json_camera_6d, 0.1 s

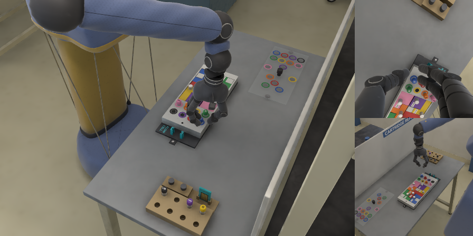R 92 3 1274, -9 66 75, -99 -12 -2, 19, tips 0 -22 177, 15 20 178, -15 20 178. Base. Camera 1916, 1 -68 -74
{"arm": {"position": [0.092, 0.003, 1.274], "rotation": [-0.081, 0.742, -0.665, -0.992, -0.124, -0.017], "gripper": 0.019, "thumb": [0.000, -0.022, 0.177], "index": [0.015, 0.020, 0.178], "middle": [-0.015, 0.020, 0.178]}, "base": [0.000, 0.000, 0.000]}

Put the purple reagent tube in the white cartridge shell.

{"arm": {"position": [0.082, 0.049, 1.231], "rotation": [-0.020, 0.740, -0.672, -0.996, -0.073, -0.051], "gripper": 0.019, "thumb": [0.000, -0.022, 0.177], "index": [0.015, 0.020, 0.178], "middle": [-0.015, 0.020, 0.178]}, "base": [0.000, 0.000, 0.000]}
